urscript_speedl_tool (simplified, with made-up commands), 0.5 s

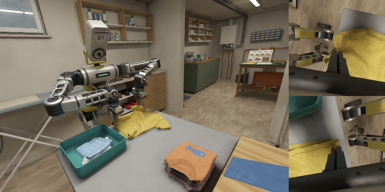R -220 416 789, -6 98 17, -66 -17 73, 2. L -69 373 949, -12 97 21, 68 24 -70, 3. Base. Camera 460, -2 31 95, 100 7 0

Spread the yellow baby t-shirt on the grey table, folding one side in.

right: speedl(in_tool([0.006, -0.044, -0.007, -0.16, 0.00, 0.01]), a=5)
right: rq_move(255)
left: speedl(in_tool([-0.006, 0.109, -0.027, 0.13, -0.02, 0.03]), a=5)
left: rq_move(255)
set_base([0.000, 0.000, 0.000])
